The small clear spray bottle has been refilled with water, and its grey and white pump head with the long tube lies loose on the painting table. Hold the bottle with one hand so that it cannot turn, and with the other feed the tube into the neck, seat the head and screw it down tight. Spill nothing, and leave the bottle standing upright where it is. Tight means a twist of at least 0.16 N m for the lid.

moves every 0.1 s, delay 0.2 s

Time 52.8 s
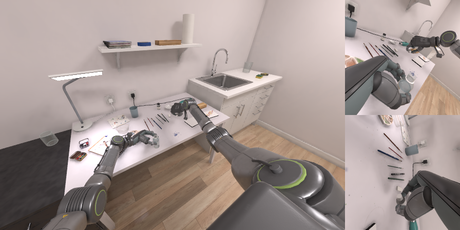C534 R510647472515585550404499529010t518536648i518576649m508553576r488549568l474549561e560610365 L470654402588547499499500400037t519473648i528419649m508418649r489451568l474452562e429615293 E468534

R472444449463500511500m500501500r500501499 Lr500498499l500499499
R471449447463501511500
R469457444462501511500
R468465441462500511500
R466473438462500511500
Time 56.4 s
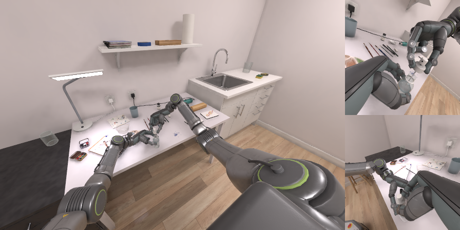C534 R472635402486578439406509532011t518536648i518576649m508554575r488551567l474549561e547617361 L471654402588547499499500400037t519473648i528419649m508418649r488449566l474450560e429615293 E468534

hold
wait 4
R499500499
hold
hold
R500500499
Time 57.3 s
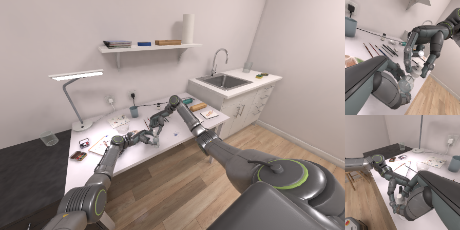C534 R472637402488579440406510532011t518536648i518576649m508554575r488551567l474549561e547617361 L471654402588547499499500400037t519473648i528419649m508418649r488449566l474450560e429615293 E468534

hold
hold
Rt501521493
R500500498500500501500
R500502498500500502500
R500504498
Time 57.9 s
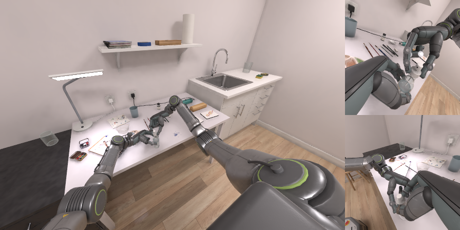C534 R472637402488579440406510532011t518536648i518576649m508554575r488551567l474549561e547617361 L471654402588547499499500400037t519473648i528419649m508418649r488449566l474450560e429615293 E468534

R501504498500500502500
R501504499
R502503500499500502500
R503501502498500502500
R504501502498500503500
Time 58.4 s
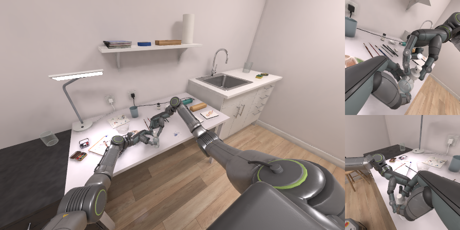C534 R472639402486579440406507532011t517536648i518576649m508554575r488551567l474549561e548619360 L471654402588547499499500400037t519473648i528419649m508418649r488449566l474450560e429615293 E468534

R503501502497500505500
R503503501495500506500
R502504500494500507500
R501505500494500507500
R500505499495500507500
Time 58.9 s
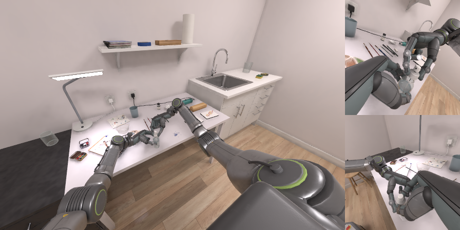C534 R473640403481574436405503532010t518537648i518576649m508554575r488551567l474549561e549618360 L471654402588547499499500400037t520473648i529418649m508418649r488449566l474450560e429615293 E468534

R500503499496500505500
hold
hold
hold
hold
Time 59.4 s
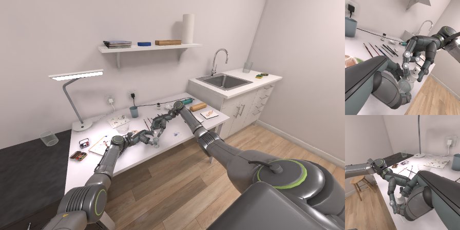C534 R473641403476569432405498532010t518537647i518576649m508554575r488551567l474549561e550618360 L471654402588547499499500400037t520473648i529418649m508418649r488449566l474450560e429615293 E468534

R500501498500504500500
R501501498500509500500
R502501497500517499500
R504501497500524499500
R504501495500532500500
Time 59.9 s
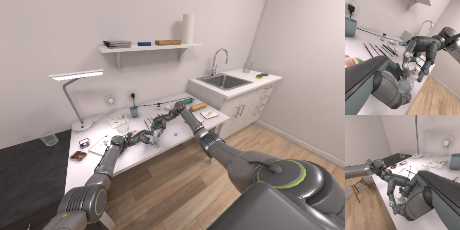C534 R473641403471569434408498539010t518537647i518576649m508554575r488551567l474549561e553621358 L471654402588547499499500400037t520473648i529418649m508418649r488449566l474450560e429614293 E468534

R505501494500538500500
R505501493500542500500
R504501492500543501500
R503501492500543501500
R502501492500542501500t500520494i504479493
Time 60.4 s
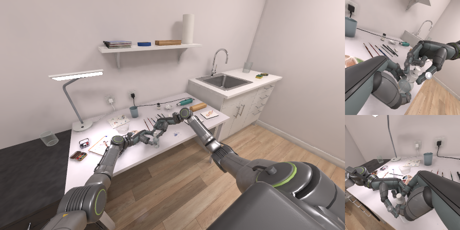C534 R473641403447570452433499574010t518537648i518576649m508554575r488551567l474549561e567632348 L471654402588547499499500400037t520472648i529418649m508418649r488449566l474450560e429614294 E468534

R501500493500540501500
R500500493501539501500
R500500493501539501500
R499500493501539501500
R499500493500539500500
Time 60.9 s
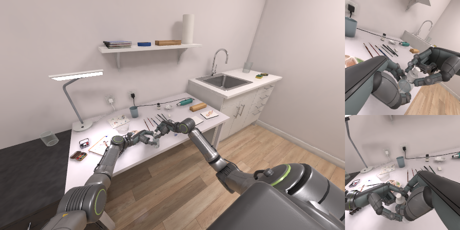C534 R473642402429570491487499599011t518536648i520576649m508554575r488551567l474549561e568648327 L470654402588547499499500400037t519473648i529418649m508418649r488449566l474450560e429614294 E468534

R498500494500539500500
R498500494500539500500
R497500494500538500500
R497500494500535500500
R497500495500529499500
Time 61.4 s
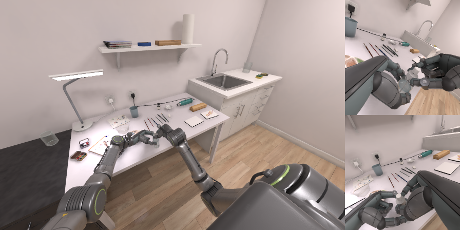C534 R473642402432569524533499594011t518536648i520576649m508554575r488551567l474549561e549656313 L470654402588547499499500400037t519472648i529418649m508418649r488449566l474450560e429614294 E468534

R498500496501522499500
hold
hold
R499500499500503500500
hold
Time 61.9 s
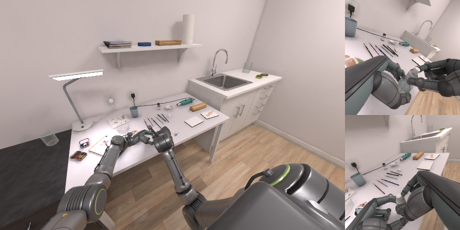C534 R473642401444569545561499579011t518536648i520576649m508554575r488551567l474549561e527658300 L471654402588547499499500400037t519472648i529418649m508418649r488449566l474450560e429614294 E468534

hold
hold
R500499499 Lt502478495m499512496
Rt502520494i502480493
hold
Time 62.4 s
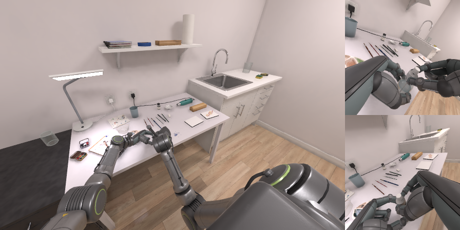C534 R473642401444569545562499578011t518536648i520576649m508554575r488551567l474549561e526658299 L471654402588547499499500400037t519472648i529418649m508418649r488449566l474450560e429614294 E468534

hold
Rt501514496i502487496 Lt502476494i498512497m499513496
R500500500500499500500t500503499i501497499 Lt502475493i498513497
R500500500500496500500t500499500i500501500
R501499502500491500500 Lt503474493
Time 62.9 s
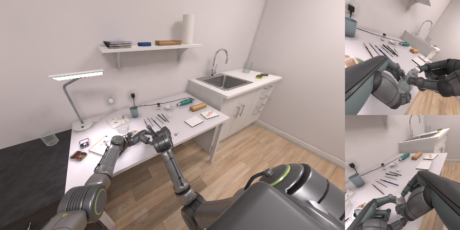C534 R473642401444569545562499578011t518536648i519576649m508554575r488551567l474549561e526658299 L471654402588547499499501400037t519472648i528418649m508418649r488449566l474450560e429614294 E468534

R502499503499483499500t500499500
R503498505499475499500i500501500
R503498505499468499500t499497500i500504500
R503497505499464500500t499493500i500506500m500499505r500500503l500500503
R503498505499461500500t499493500i500504500m500498508r500498504l500498504
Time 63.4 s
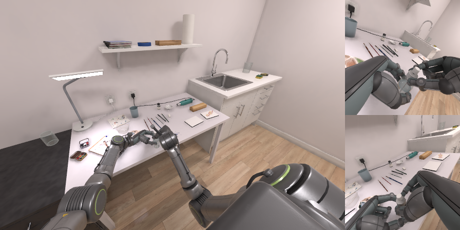C534 R473642402436571530542499591016t519533648i519579649m508554575r488551567l474549561e540657309 L471654402588547499499501400037t520472648i528418649m507418649r488449566l474450560e429614294 E468534

R502497505499460500500t500496500m500498509r500498508l501498507
R501497505499459500500t501500500i499500500m499500507
R501497505499459501500t500501500m499500505r500500504
R500497505500459501500r500500502l500500502
R500497505500459501500m500500502r500500502l500500502
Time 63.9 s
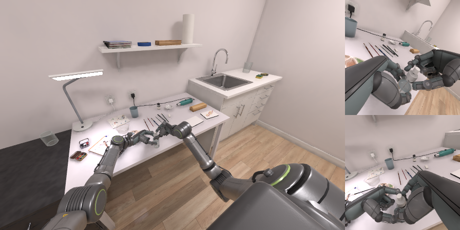C534 R473642402430572496495500600022t518527648i518583649m507552585r488549575l475547568e562651324 L471654402588547499499501400037t520472648i528418649m507418649r488449566l474450560e429614294 E468534

R498496506500458501500r500500502
R497496506500456501500r500499502
R496495506500455501500l501499501
R496495505500457502500 Lt501475493
R496495503500462502500
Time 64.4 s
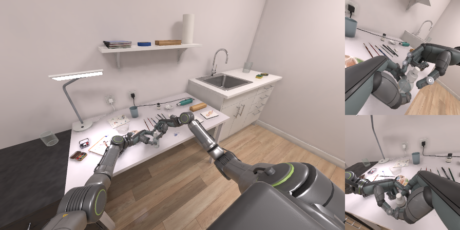C534 R473643403447571454436501577022t518527648i518583649m507552588r488548578l474547570e568634345 L470654402588547499499501400037t520472648i528418649m507418649r488449566l474450560e429614293 E468534

R496496501500470501500
R496496500501478501500
R498497499501487500500
R499498499
hold
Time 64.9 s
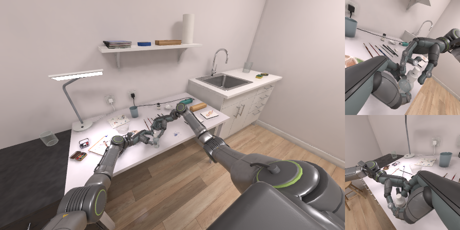C534 R472641403468570437411500545022t518527648i518583649m507552588r488548578l475546571e555623356 L471654402588547499499501400037t520472648i528418649m507418649r488449566l474450560e429615293 E468534

hold
hold
R499499498t500501500
R498498498500501500500t500505500i500496500
hold
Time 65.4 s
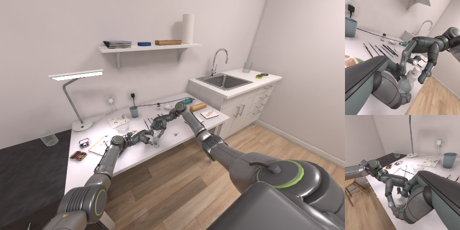C534 R472641403469571436410500543022t518528648i518583649m507552588r488548578l475546571e554623357 L471654402588547499499501400037t520472648i528418649m507418649r488449566l474450560e429615293 E468534

R499498498500502500500t500504500i500495500
Rt500504500i500495500
R500499498500502500500t500499500i500495500
R500499498500505500500i500495500
R501499498500510500500i500495500
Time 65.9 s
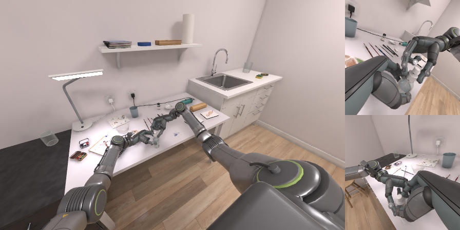C534 R472641403468571437411500545014t518533648i518578649m507552588r488548578l475546571e555623356 L471654402588547499499501400037t520472648i528418649m507418649r488449566l474450560e429615293 E468534

R502500498500517500500t501506499i501496499
R503499497500525500500t501514497i501489496m500500497r500501497l500501498
R504500496500534500500t502521495i503483494m500500496r500500496l501500497
R504499494500540500500t502520494i503482493l501500497
R504499493500543500500t502521494m500500496r500500497l501501497
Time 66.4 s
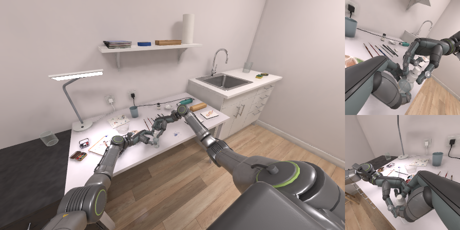C534 R472641403457571444422501562012t518533648i518574649m507552586r488548577l475547569e561628352 L471654402588547499499501400037t520472648i528418649m507418649r488449566l474450560e429615293 E468534

R503499493500543501500i502482494m500500496r500500497l501501497
R502498493501543501500m500500496r500500497l500500497
R501498493501542501500t502519495m500500496r500501497l500500497
R501499494501541501500m500500496r500501497l500500497
R500499494501540501500m500500497r499501497
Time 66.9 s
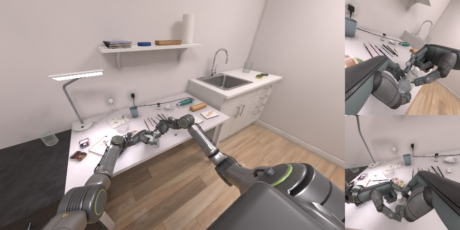C534 R472642402433571481474501596011t518534648i518574649m508552579r489548571l475547564e569644333 L470654402588547499499501400037t520472648i528418649m507418649r488449566l474450560e429614293 E468534

R500499494500540501500m500501497r499501497l500501498
R499499494500541500500
R499499494500541500500
R498499494500539500500r500502499l500501499
R498499494500536499500
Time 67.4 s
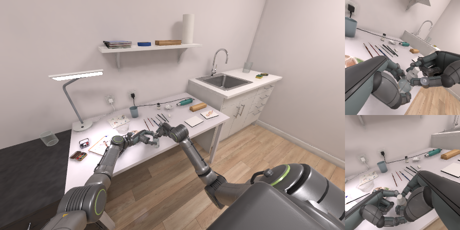C534 R473641402431570516522500597011t517534648i518574649m508553575r488549568l474548561e555654319 L471654402588547499499501400036t520472648i528418649m507418649r488449566l474450560e429614294 E468534

R498498495500529499500 Lt500475493i498514496m500514495
R498498495500521499500
R498498497500513499500
hold
hold
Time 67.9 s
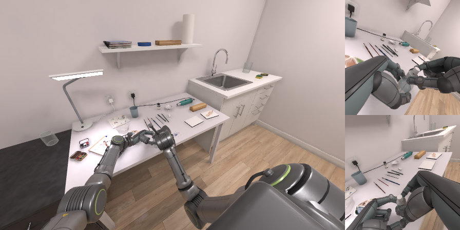C534 R473641402443571543561501579011t517534648i518574649m508553575r488551567l474549560e527657303 L471654402588547499499500400036t519472648i528418649m508418649r488449566l474450560e430614294 E468534

hold
hold
R500499499t502515496i502486495
R500499499500498500500t501505499i501495499
R501499499500495500500t500499500i500501500
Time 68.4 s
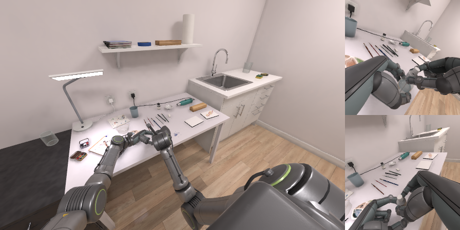C534 R473641402445571544563500578011t517534648i518574649m508553575r488551567l474549560e526657302 L471654402588547499499500400036t519472648i528418649m508418649r488449566l474450560e429614294 E468534

R501499500500490500500
R502500501500482500500i500501500
R503500502500475500500t501500500
R503500503500468500500t500498500i500503500
R503500504500463500500t500494500i500507500m500500502r500499502l500499502
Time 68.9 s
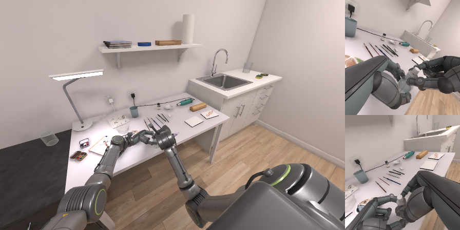C534 R473642402440571537552500585015t517532648i518576649m508553575r488551567l474549560e531657305 L471654402588547499499500400036t519472648i528418649m508418649r488449566l474450560e429614294 E468534

R502499504500461500500t500494500m500497505r500496504l500499504
R502499504500460501500t501497500m500498509r500498507l501497505
R501498504500460501500t501501500i500502500m500499509r500499504l501498506
R501498504500460501500m500501507r500500503l501500504
R500497505499460501500m500500503r500500502l501500504
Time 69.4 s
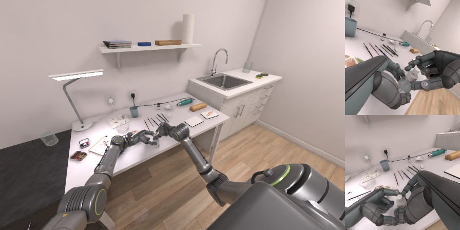C534 R472642403430571500500500600022t518526648i518583649m508551584r488548573l474546566e562650324 L471654402588547499499500400036t519473648i528419649m508418649r488449566l474450560e429614294 E468534

R500497506499459501500m500501502r500500502
R499497506500458501500r500500502l500500502
R498497506500459501500r500500502
R497496505500461501500r500500503l500500501
R497496503500468501500
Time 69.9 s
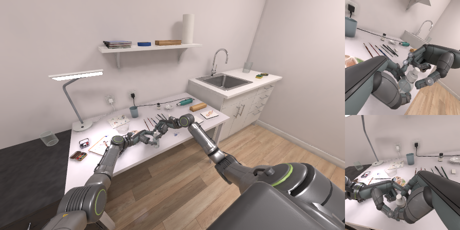C534 R472643403441571462447501585022t518528648i518584649m508552588r488548577l474547570e569637341 L471654402588547499499500400036t519473648i528419649m508418649r488449566l474450560e429614293 E468534

R498496502500476501500
R499497500500485501500
hold
hold
hold
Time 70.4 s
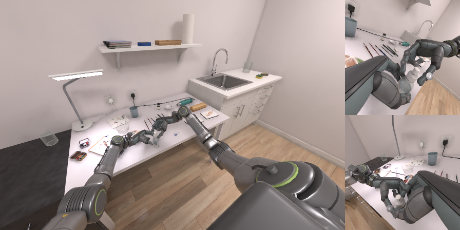C534 R473642403455570445422500563022t518528648i518584649m508552588r488548579l474546571e563629351 L471654402588547499499500400036t519473648i528419649m508418649r488449566l474450560e429615293 E468534

hold
R499498498t500501500
R498498497501501500500t500504500i500496500
Rt500505500
R499499497500502500500t500505500i500495500 Lt502474493i498513497m499513496
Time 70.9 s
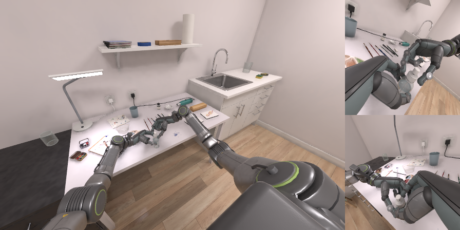C534 R472641403456570444422500562021t518528648i518584649m508552588r488548579l474546571e563629351 L471654402588547499499500400036t519473648i528419649m508418649r488449566l474450560e429615293 E468534

Rt500504500i500495500
R500499498500502500500t500499500i500495500
R500499498500504500500i500495500
R500499498500507500500i500495500
R501499498500512500500t500506499i500495499
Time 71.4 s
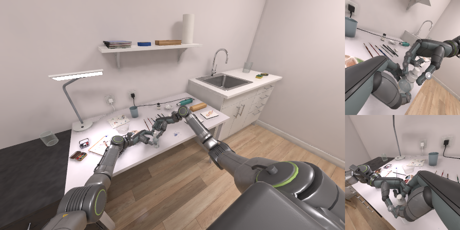C534 R472641403454571446424500565014t518531648i519576649m508552588r488548579l474546571e564630350 L471654402588547499499500400037t520473648i528418649m508418649r488449566l474450560e429615293 E468534

R502499497500517500500t502517496i502486495m500500497r500500497l501500497
R502499496500522500500t503526492i504478491m500500496r500500496
R502499496500527500500t503527491i504476490m500500496l501501497
R502499495500529500500t502522493i503479492m500500496r500500497l501501497
R502498495500531500500t502524493i503477491m500500496r500500497l501501497
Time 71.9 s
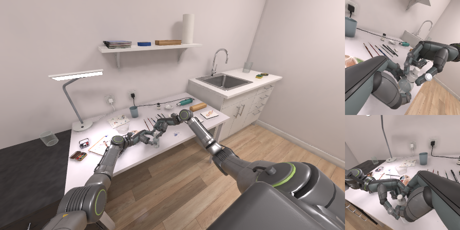C534 R472642402443571458441501581010t518534647i519573649m508552584r488548575l475547568e569636343 L471654402588547499499501400037t520472648i528418649m508418649r488449566l474450560e429614293 E468534

R502499495500531500500t503525492i504476491m500500496r500500497l500500497
R501499495501531500500m500500496r500501497l500500497
R501499495501531500500m500500496r500501497
R501499495501531500500m500500497r500501497l500501497
R501499495500531501500m500501497r499501497
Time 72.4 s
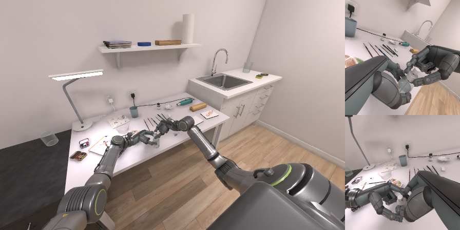C534 R472642402431571485480500598010t517534648i518573649m508552578r489548570l475548563e568646331 L471654402588547499499501400037t520472648i528418649m508418649r488449566l474450560e429614293 E468534

R500499495500531501500
R500499494500531500500r499501498l500501499
R499498494500531500500
R499499495500529499500
R499499496500526499500r500502499
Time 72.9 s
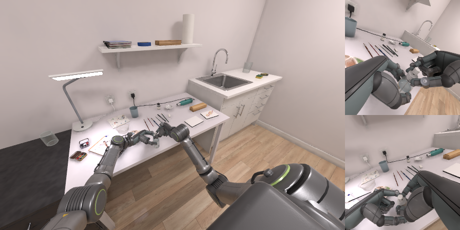C534 R473642402430570512518500598010t516535647i518573649m508553575r488550567l474549561e557653320 L471654402588547499499501400037t519472648i528418649m508418649r488449566l474450560e429614294 E468534

R499499496500520499500
R499499497500514499500
R500499498501509499500t507524492
hold
hold
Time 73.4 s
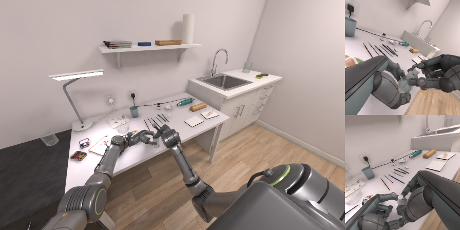C534 R473641402437571532545501589010t514536647i518574649m508553575r488551566l474549561e539657309 L471654402588547499498501400037t519472648i528418649m508418649r488449566l474450560e429614294 E468534

R500499499500501500500t508523493i504476490
hold
hold
hold
R500499498500503500500
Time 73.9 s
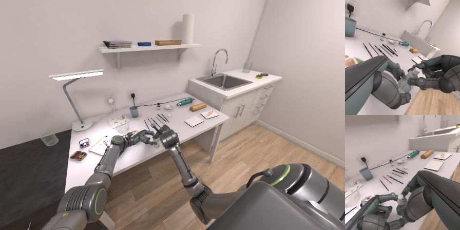C534 R473642402438571533547500588010t515536647i518574649m508553575r488551566l474549561e536657307 L471654402588547499498500400036t519472648i528418649m508417649r488449566l474450560e429614294 E468534

R500499498501505500500
R500499498501507500500t509523493i504476491
R500499498501507500500 Lt504475494
hold
hold
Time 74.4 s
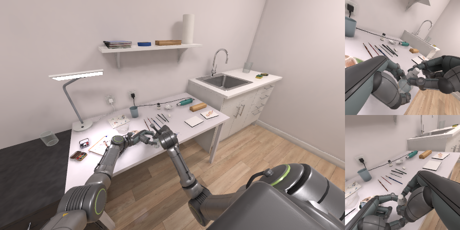C534 R473642402439570536551500586010t515536647i518574649m508553575r488551566l474549561e534657306 L471654402588547499498500400036t518472648i528418649m508417649r488449566l474450560e429614294 E468534

R500499499500502499500
hold
hold
R500499499500501500500
L500498498500500500500
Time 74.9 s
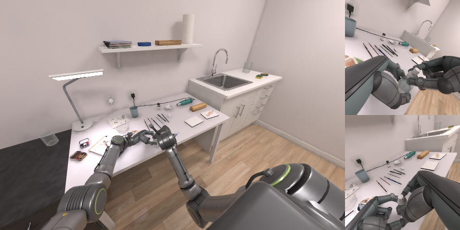C534 R473642402440571538554500584010t515536647i518574649m508553575r488551566l474549561e532657305 L471654402588547499498501400036t519472648i528418649m508417649r488449566l474450560e429614294 E468534

hold
Lm498515495
Rt510523493
L500498497500500500500
hold
